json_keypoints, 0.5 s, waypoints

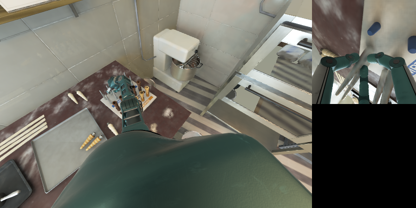R 729 46 844, 24 51 -82, -96 -1 -29, 20, tips 0 -20 152, 14 8 150, -17 10 153. Base. Camera 89 -32 1534, 44 -24 -86, -48 -88 0
{"arm": {"points": [700.0, -15.6, 942.9, 748.6, 46.0, 849.9, 710.2, 45.5, 838.1], "thumb": [0.0, -19.5, 152.0], "index": [14.0, 8.1, 150.1], "middle": [-16.8, 9.7, 152.8]}, "base": [0.0, 0.0, 0.000]}

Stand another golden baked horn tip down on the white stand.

{"arm": {"points": [699.9, -16.7, 943.3, 753.8, 45.0, 851.9, 704.8, 44.3, 836.9], "thumb": [0.0, -23.6, 152.1], "index": [20.2, 11.6, 152.5], "middle": [-21.5, 12.5, 152.8]}, "base": [0.0, 0.0, 0.001]}
